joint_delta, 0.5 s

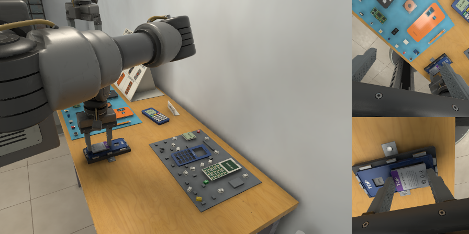R joints 91 -12 -111 121 -69 -11 141, 286 27 891, -2 4 -100, -98 17 3, 55. L joints 142 40 -117 134 -70 34 -157, 381 264 1173, 0 0 -100, 39 -92 0, 110. Torso joints 774. Base. Camera 48 -606 1384, 58 64 -51, 76 -65 5

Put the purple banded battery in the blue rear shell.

R491506495498506490487493 L500499500500500500501500 B500500500
